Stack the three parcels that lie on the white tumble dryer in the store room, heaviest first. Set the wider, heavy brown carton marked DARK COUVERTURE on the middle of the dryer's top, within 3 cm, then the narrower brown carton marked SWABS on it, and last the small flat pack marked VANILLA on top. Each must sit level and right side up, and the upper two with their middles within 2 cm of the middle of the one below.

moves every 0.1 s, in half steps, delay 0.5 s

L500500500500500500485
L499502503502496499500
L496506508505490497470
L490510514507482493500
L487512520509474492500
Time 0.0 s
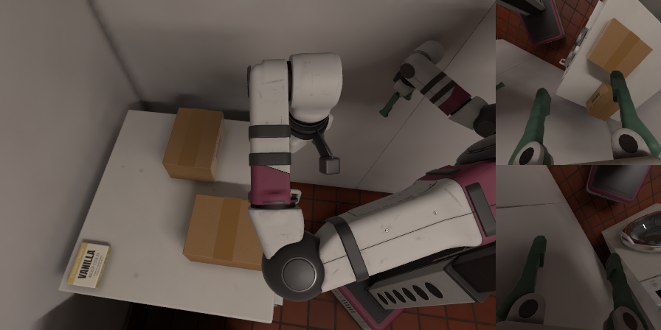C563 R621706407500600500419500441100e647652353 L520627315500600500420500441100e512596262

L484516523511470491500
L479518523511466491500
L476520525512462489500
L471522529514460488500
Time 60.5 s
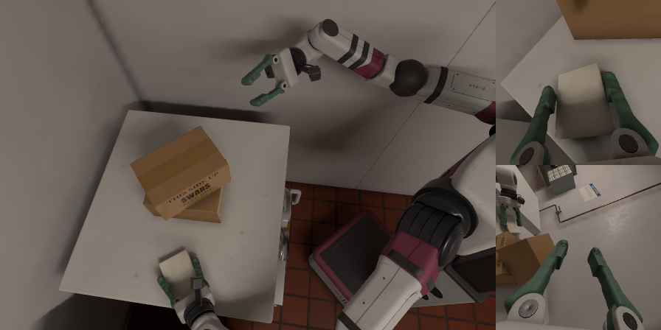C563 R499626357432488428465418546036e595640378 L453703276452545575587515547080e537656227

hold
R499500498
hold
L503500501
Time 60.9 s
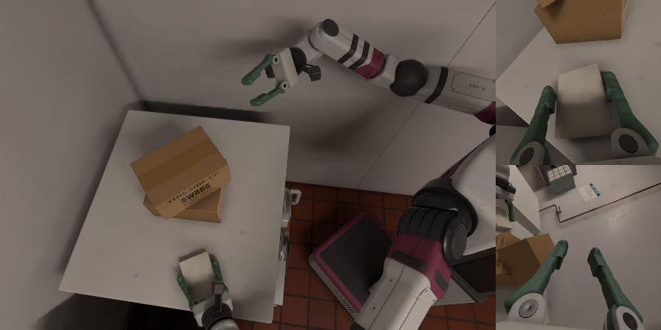C563 R499626357432488428466418546036e595640378 L463703275457545578590515541080e539646224

hold
hold
L501500502
L498500504503502498500
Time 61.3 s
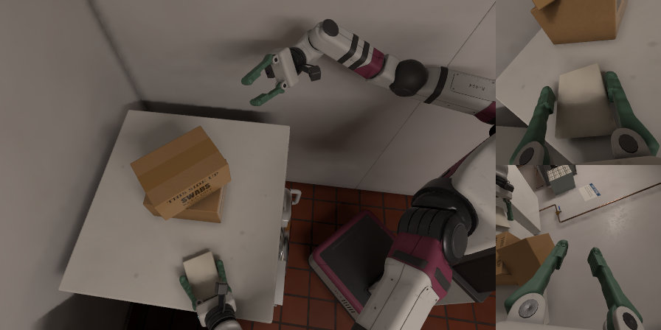C563 R499626357432488428465418546036e595640378 L464703275457545579590515541091e539646224

L497500507506504494500
L496502508511506491500
L495502511514506488500
L497502509511504488500
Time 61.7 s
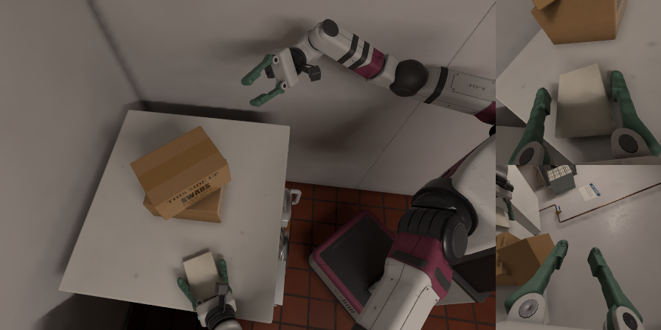C563 R499626357432488428466418546036e595640378 L464703275457545579590515541099e539646224

L497502507509504492500
L499500503505502497500
hold
hold
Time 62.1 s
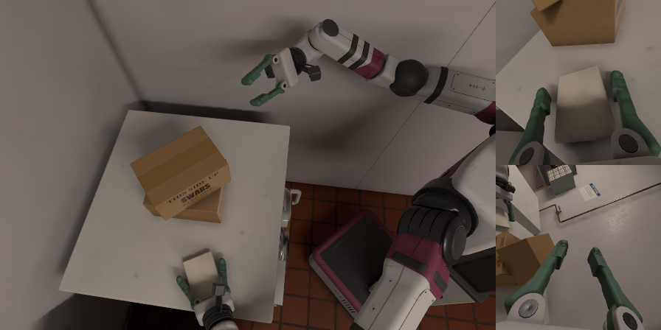C563 R499626357432488428466418546036e595640378 L463703276461542582592509538099e539653224

hold
L498502501503500501500
L498504501506500501500
L499504503508500502500
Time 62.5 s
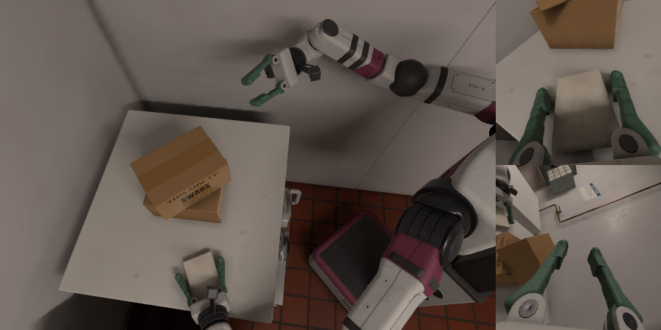C563 R498626357432488428465418546036e595640378 L463704278466539586593501536099e538661227

L499504503509500503500
L498504504507500503500
L499502503506500501500
hold
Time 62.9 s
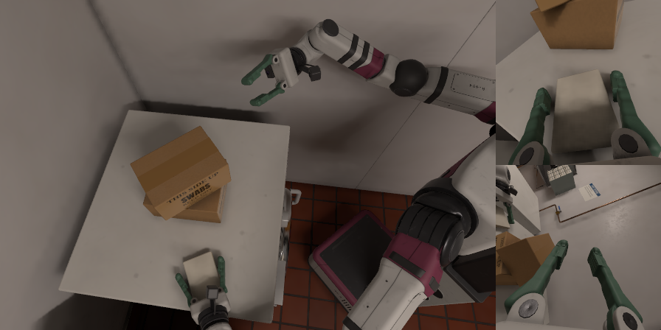C563 R499626357432488428466418546036e595640378 L463704278466538586593500536099e538663228

hold
L499502503500502500486
hold
hold
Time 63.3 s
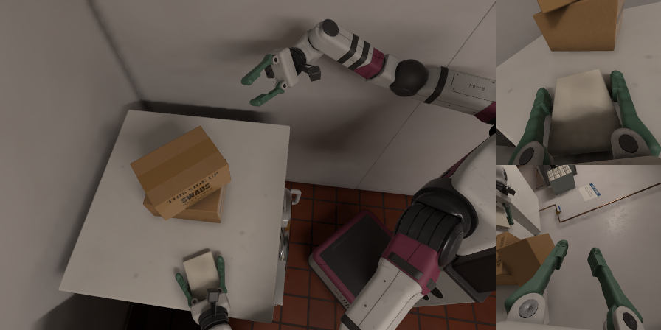C563 R499626357432488428466418546036e595640378 L462705278465532588593500536099e539667230

hold
hold
hold
L500502500
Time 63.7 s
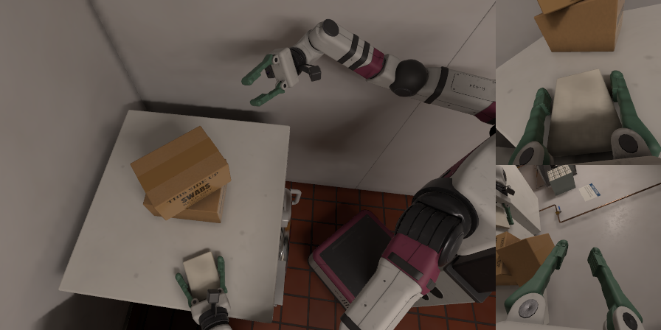C563 R499625357432488428466418546036e595640378 L462705278466531589593500536099e538667230

L500502500500500500492
hold
L500496500
L500490500
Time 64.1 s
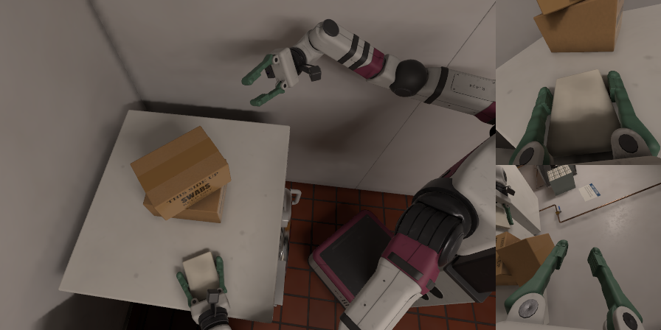C563 R499626357432488428466418546036e595640378 L462705278466531589593500536091e538667230

L500474500
L501462502
L503464501
L503472501
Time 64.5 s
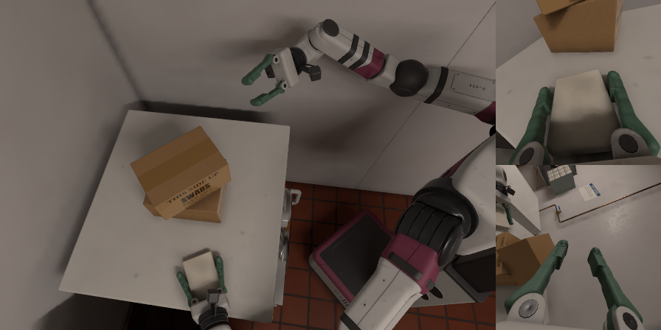C563 R499626357432488428466418546036e595640378 L462705278466531589593500536091e538667230

L500486500
hold
hold
hold
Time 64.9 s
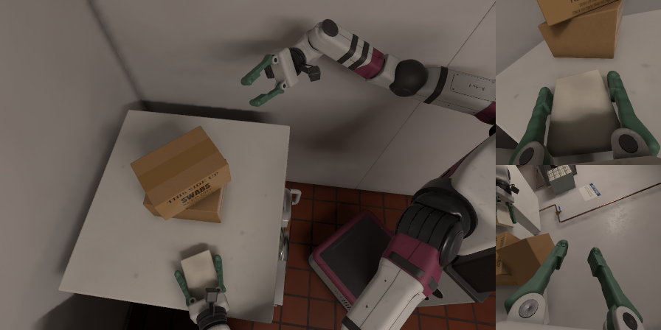C563 R499626357432488428466418546036e595640378 L462698278466531589593500536091e538659227

L502496503491506501500
L503496508482512502500
L503498508476516504500
L503498508473518506500
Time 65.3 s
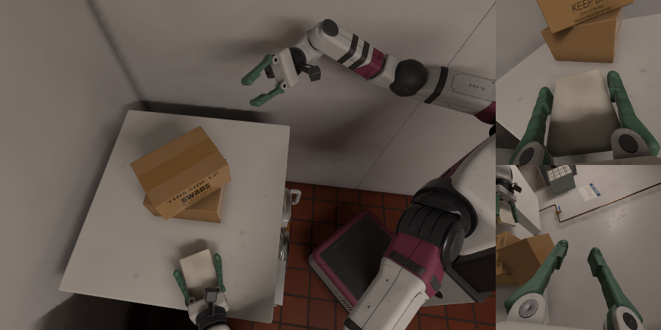C563 R498626357432488428465418546036e595640378 L462697278466531589593500536091e538657227

L503498508470518505500
L504496507470518505500
L504496507472520504500
L504498507472520504500
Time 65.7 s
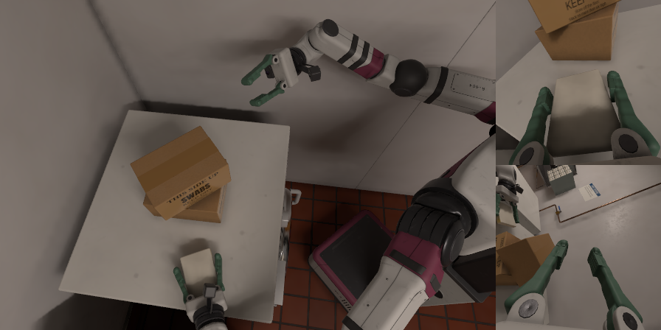C563 R499626357432488428466418546036e595640378 L462696279472541587596505528091e535654228

L504496507470520505500
L505496504470520505500
L505496504471518507500
L507496503471518507500
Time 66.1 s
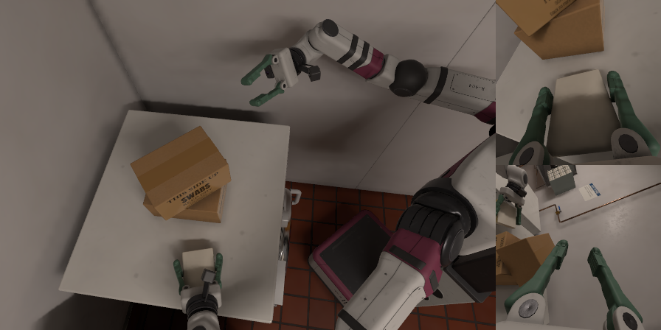C563 R499626357432488428466418546036e595640378 L463696281482558579598514512091e531648231

L507496503470518505500
L507496503470518505500
L507496500470518505500
L507496500470520505500
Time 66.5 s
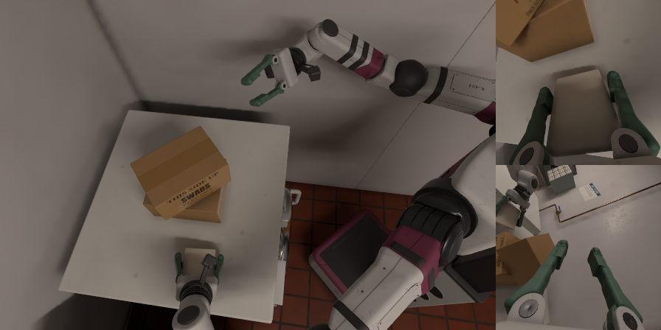C563 R498626357432488428466418546036e595640378 L464696282490574566598519493091e527642234

L507496500471520507500
L508498497473518506500
L509500496471518507500
L508500497472518509500
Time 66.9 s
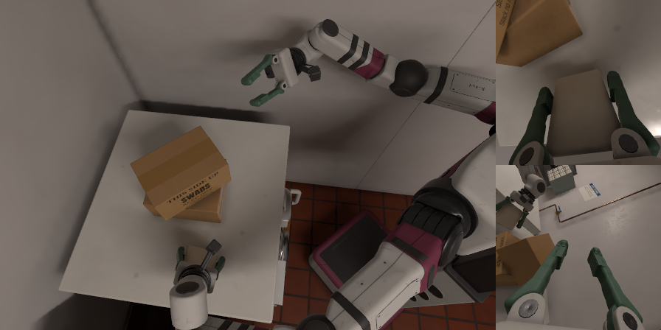C563 R498626357432488428466418546036e595640378 L465695282495588548595520475091e524636238

L509500496472518509500
L509500496472518509500
L509500496472518509500
L510502493472518509500
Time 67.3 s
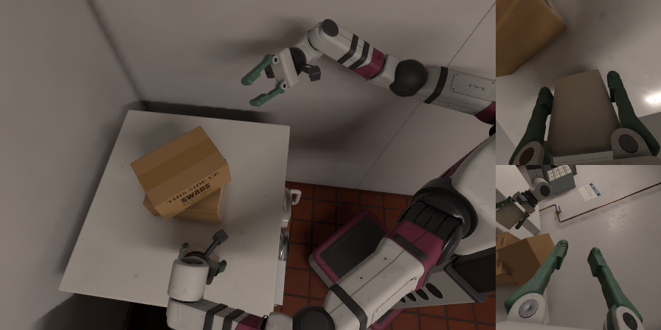C563 R498626357432488428466418546036e595640378 L466695282496595531590517459091e523634240

L510504493473518510500
L510504493473518510500
L508504494475516509500
L507506496479514509500
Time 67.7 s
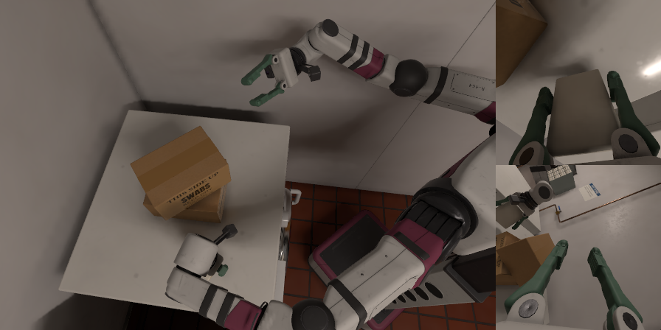C563 R499626357432488428466418546036e595640378 L468696281491599508580512442091e521631243

L507510496482512509500
L505510497486510507500
L504504499492504503500
hold
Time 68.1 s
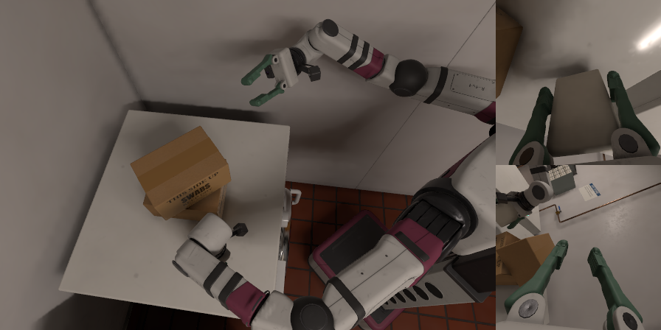C563 R499626357432488428466418546036e595640378 L470697280483598489571505430091e521632244

hold
hold
L500504500498500501500
L500510500
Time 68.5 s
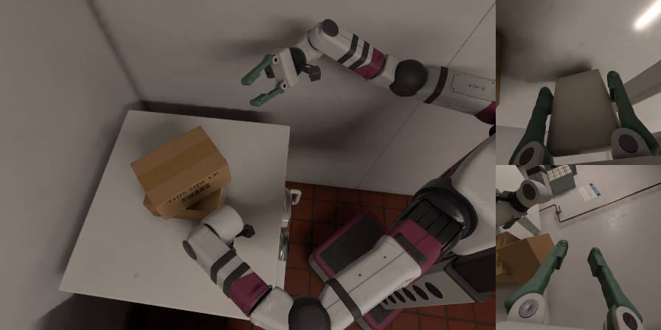C563 R498626357432488428465418546036e595640378 L471699279477595481566501425091e520635244

L500512500
L502510499498500501500
L502508499
L501504502500500500514
L500504500
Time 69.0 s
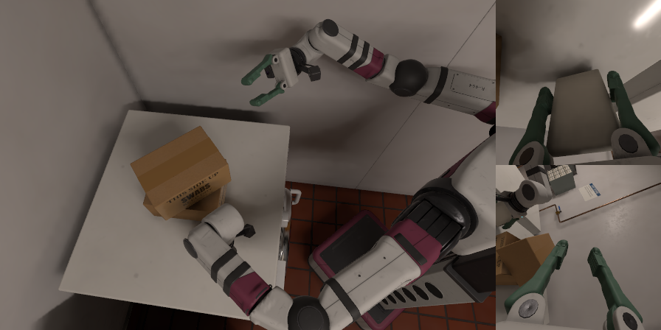C563 R499626357432488428466418546036e595640378 L471700279477595480566500425091e520637244

hold
hold
hold
hold
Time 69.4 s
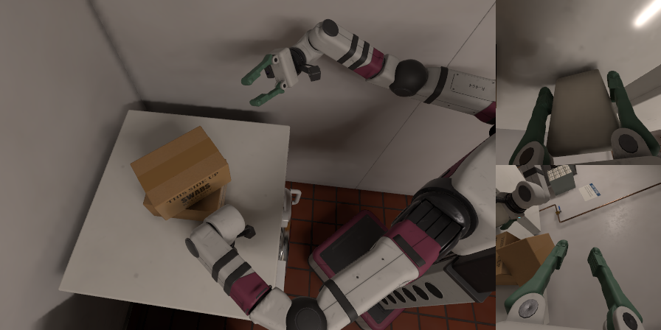C563 R499625357432488428466418546036e595640378 L471702279476595479566500425091e520639244

hold
hold
hold
hold
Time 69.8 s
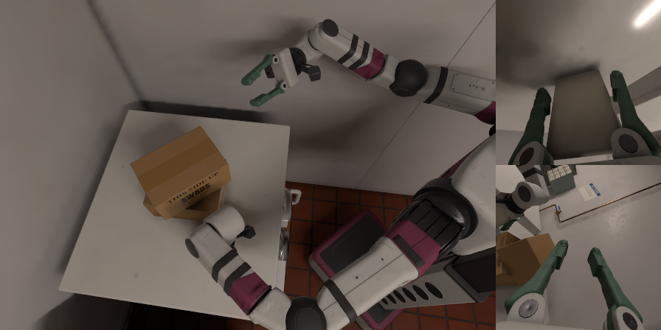C563 R498626357432488428465418546036e595640378 L471702279477595479566500425100e520639244

hold
R500494500 L503494501
R500482500e500480500 L503482501e501480497
R503466501e500470500 L500466500e500466500
R503458501e500460500 L500458500e501458497
R502460499e500458500 L502458499e500460500
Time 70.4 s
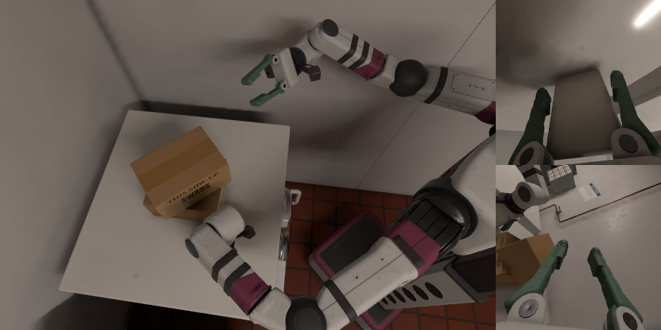C563 R499626357432488428466418546036e595640378 L471702279477595479566500425100e520639244

R500468500e500468500 L502468499e500468500
R500484500e500484500 L500484500e500484500
hold
hold
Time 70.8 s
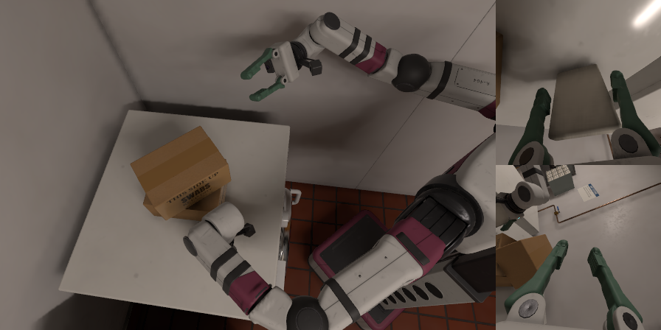C563 R499619357432488428465418546036e595633378 L471695279476595480566500425100e520633244

hold
hold
L504490502502500499500
L505478504504500495500
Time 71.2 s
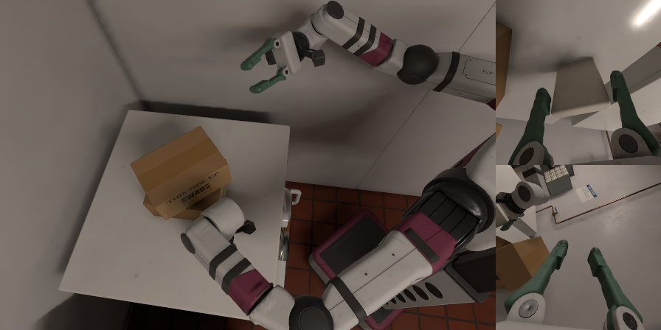C563 R499615357432488428466418546036e595629378 L471691279476595479566500425100e520628244

L505468504508500490500
L504462502512500485500
L500460500517500482500
L496466498520498480500
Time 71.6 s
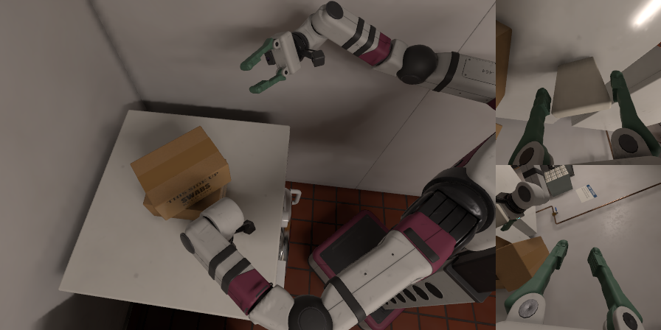C563 R499615357432488428465418546036e595629378 L471690279477595480566500425100e520627244

L490478492521498477500
L488490489522500476500
L487508487521500477500
L487524487519500478500
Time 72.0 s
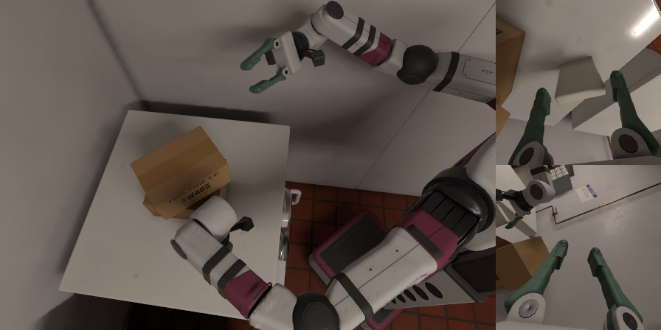C563 R499615357432488428466418546036e595629378 L472683280487599489566500425100e521619245

L490540492517502479500
L494548494514502481500
L495550496508500487500
L497550499506500491500
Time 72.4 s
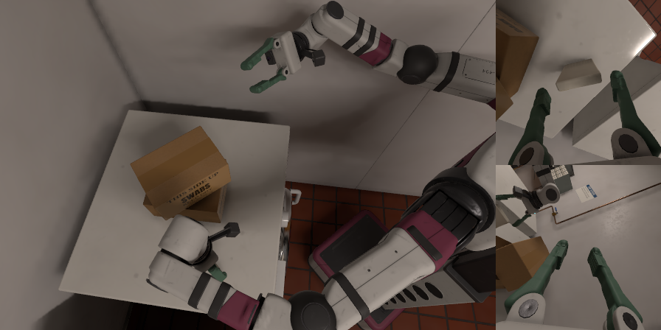C563 R499615357432488428465418546036e595629378 L469680277505600505567501425100e519627246

L501546502504500495500
L503538501
L503530501
L501520502500500500500
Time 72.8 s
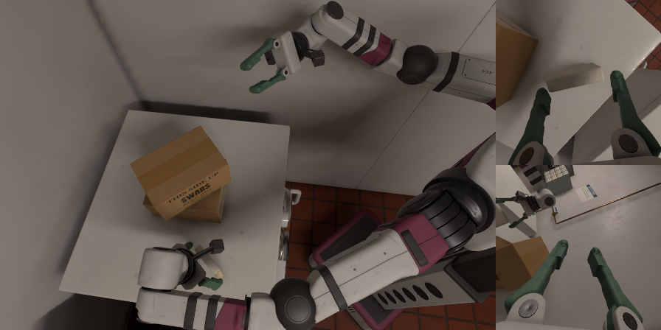C563 R498615357432488428466418546036e595629378 L467689276519597517566500425100e515638253

L500510500
L500502500
hold
hold
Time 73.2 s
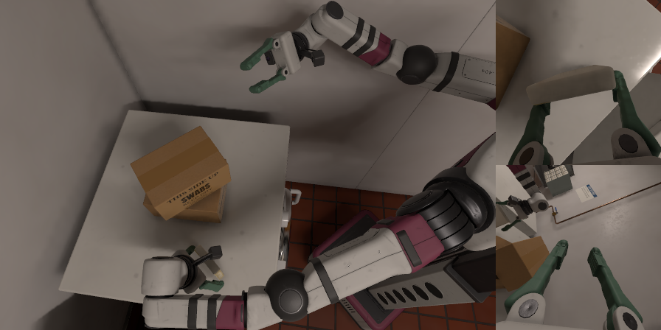C563 R499615357432488428466418546036e595629378 L468698276521596519566500425100e514643256

hold
hold
L504502502
L505504504
L506508506
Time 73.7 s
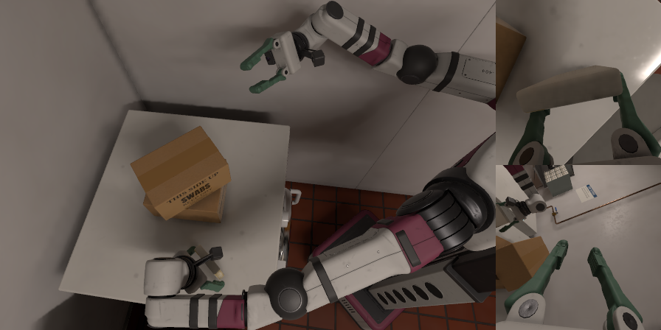C563 R499615357432488428466418546036e595629378 L468700276522596519566500425100e514644257

L510510508
L509508506
L505506504
hold
hold
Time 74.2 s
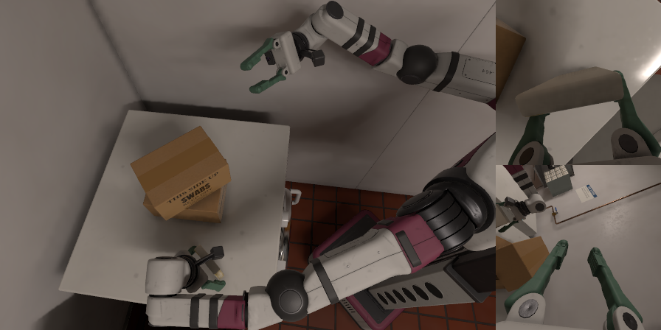C563 R499615357432488428466418546036e595629378 L468701277522596519566500425100e515645256

L501500502500500500486
hold
hold
hold
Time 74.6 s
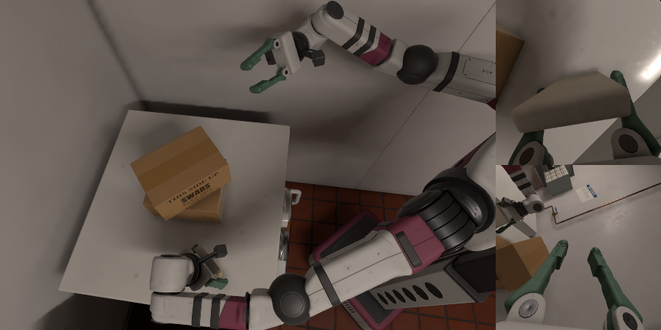C563 R499615357432488428466418546036e595629378 L470702278522596519566500425100e516646255

hold
hold
hold
L502500499500500500492
hold
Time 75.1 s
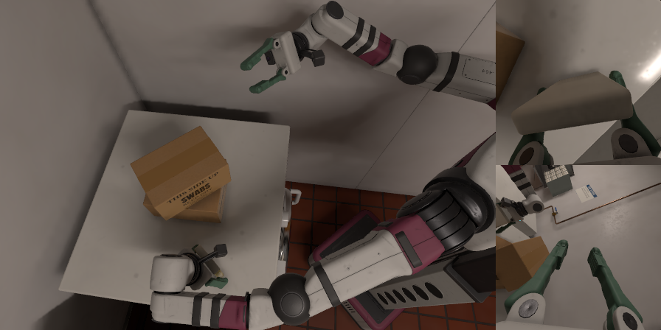C563 R499615357432488428466418546036e595629378 L470702278522596519566500425093e516646255

L500496500
L500488500
L500478500
L502472499
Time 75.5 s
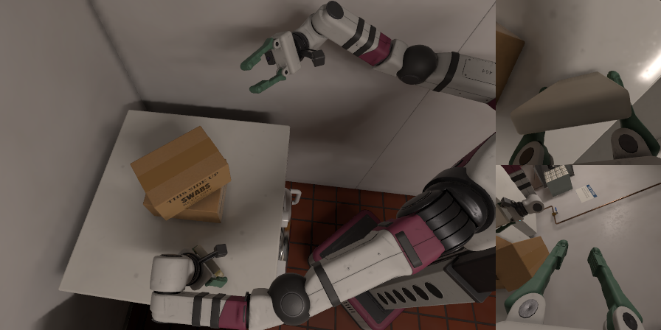C563 R499615357432488428466418546036e595629378 L470702278522596519566500425091e516646254

L503470501
L501476502
L500486500
hold
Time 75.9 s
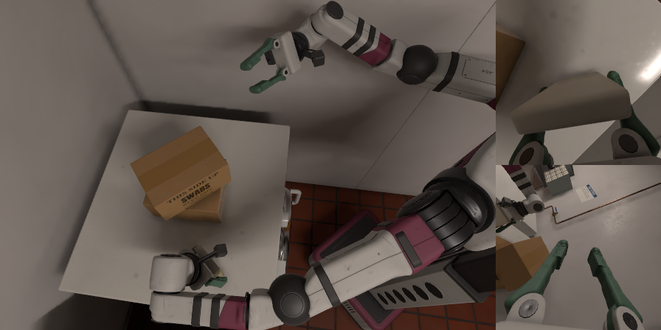C563 R498615357432488428465418546036e595629378 L470701278522596519566500425091e516644254

hold
hold
L487482499498504508500
L471462500496506519500
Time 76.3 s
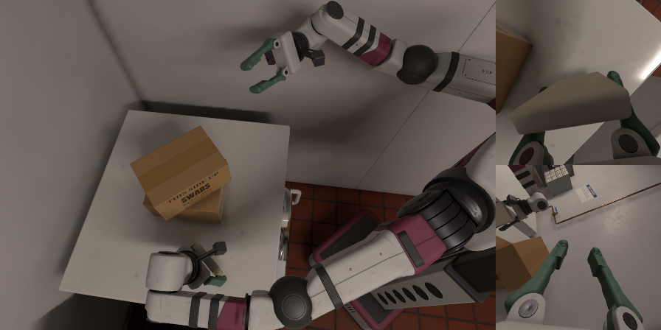C563 R499615357432488428466418546036e595629378 L470695278521596519566500425091e515642253

L464454500494508528500
L462452501492510532500
L461448502492512532500
L458446502494512530500
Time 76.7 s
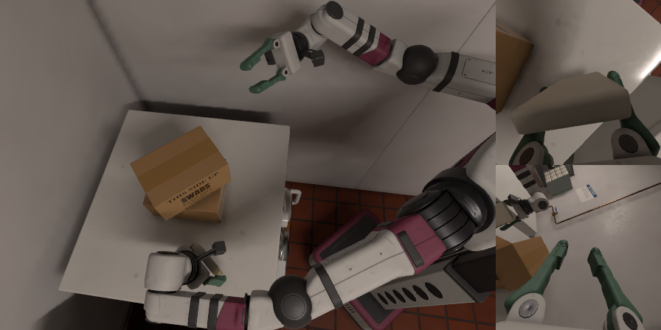C563 R498615357432488428465418546036e595629378 L468694278519596518565501424091e515641253

L459446503494512530500
L460446505492512532500
L461446507493512533500
L462444511495512532500
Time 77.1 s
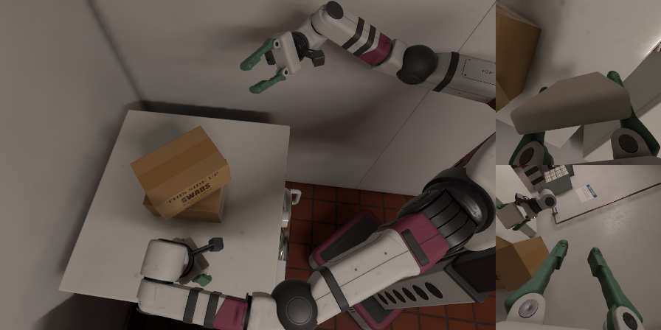C563 R499615357432488428466418546036e595629378 L460683278498599512558511419091e516633250

L464444514495512532500
L466446518494512530500
L469450523495514529500
L473454528495514529500
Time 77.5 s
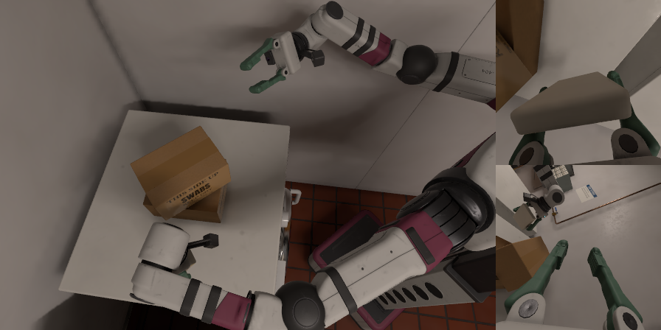C563 R498615357432488428465418546036e595629378 L450671279475597508546519413091e517625249

L479458533494518528500
L485464539495520525500
L489468545495522525500
L493474550495524525500
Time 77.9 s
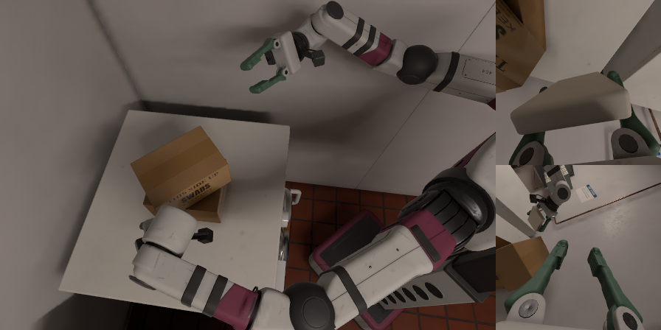C563 R499615357432488428466418546036e595629378 L443660283454589507532524408091e518619248

L497478553497524524500
L500480555497524524500
L504484557497526524500
L508488559498526526500
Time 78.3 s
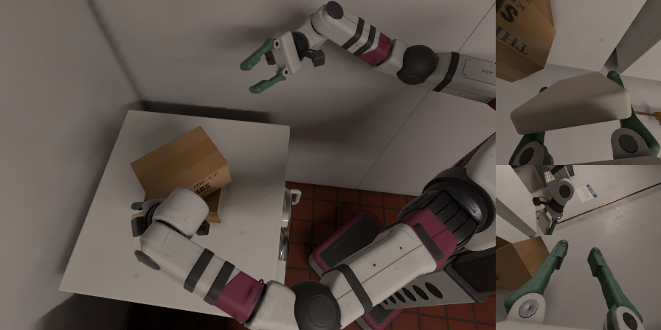C563 R499615357432488428466418546036e595629378 L439652291439578511513524404091e519616248

L511490560498526526500
L513494559498528523500
L515498559498528523500
L517500558498528526500
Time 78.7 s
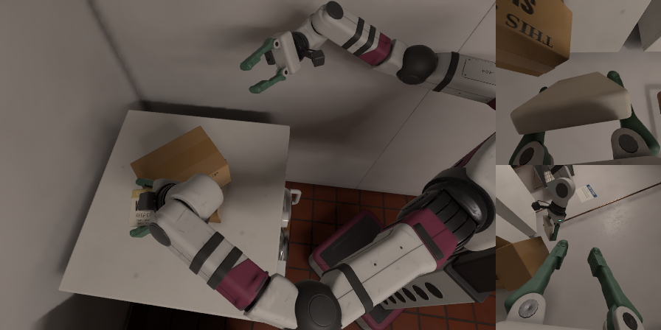C563 R498615357432488428465418546036e595629378 L438648302429568520493522403091e519616248

L519504554499526524500
L522508551500526522500
L522510548500526522500
L523512545502522521500
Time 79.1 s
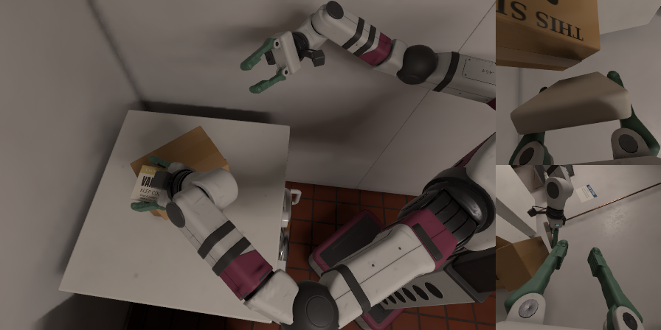C563 R499615357432488428466418546036e595629378 L441647317423552536467515407091e518619248

L521512539502520518500
L518510531503516515500
L512506518501508509500
hold
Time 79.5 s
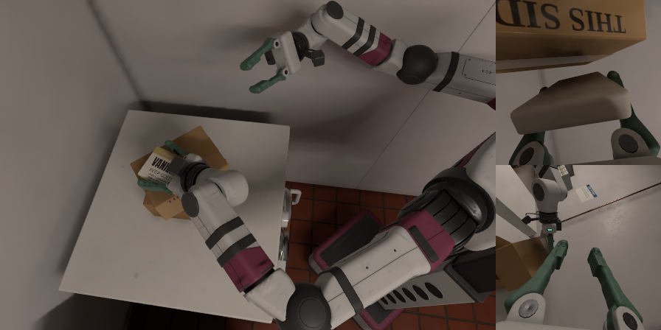C563 R499615357432488428465418546036e595629378 L445648328423538551447506416091e517625248

hold
hold
hold
hold
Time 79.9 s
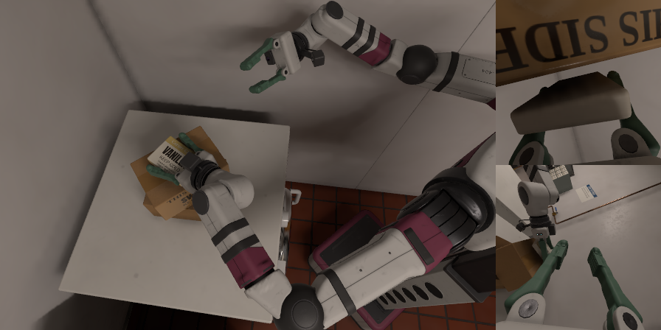C563 R498615357432488428465418546036e595629378 L449651335426529560437501422091e517631249

L501500497
hold
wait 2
L501504502500502500500
L502510503
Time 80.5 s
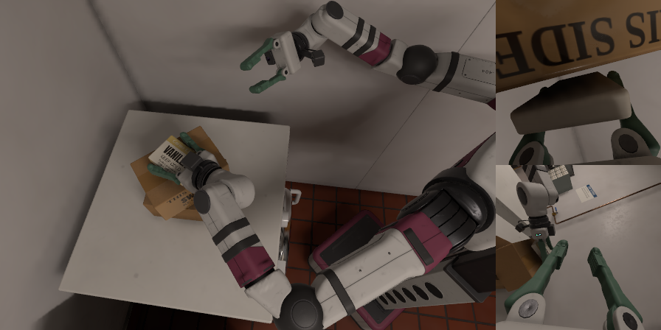C563 R498615357432488428465418546036e595629378 L449651335426529560437501422091e517631249

L501516502
L501516502
L501512502
hold
hold
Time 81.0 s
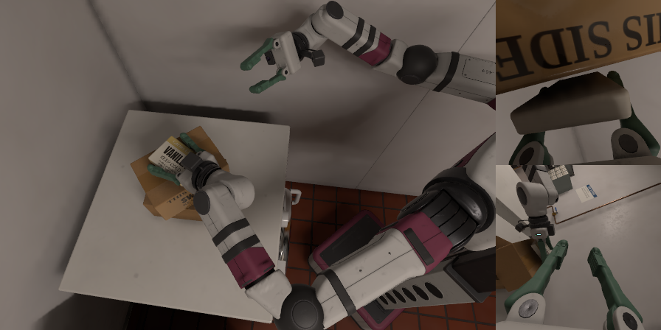C563 R499615357432488428466418546036e595629378 L449652335426529561436501423091e517632249

hold
L500502500500500500514
hold
L502494496
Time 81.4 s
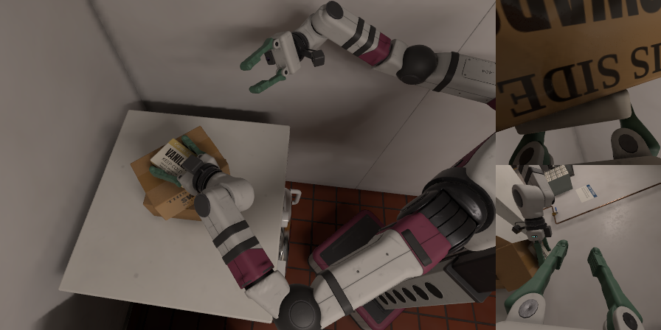C563 R498615357432488428465418546036e595629378 L449655336426529561436501423091e517635249

L505484497500498500500
L516470494498496501500
L526456492496492501500
L539448493494486499500
L548444492493482500500
